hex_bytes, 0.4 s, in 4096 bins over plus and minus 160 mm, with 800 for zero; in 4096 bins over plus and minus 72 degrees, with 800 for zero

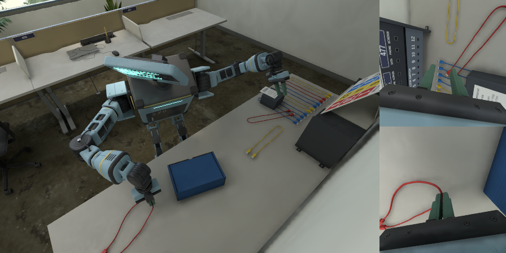R -204 867 321, 7 99 -15, 88 1 48, 4. L 520 734 902, 29 79 -54, -38 61 69, 34. Base. Camera 912, -3 74 67, 100 4 0

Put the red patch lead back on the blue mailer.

52FA508CA8228098FAF4B800800800800800800B05800800800
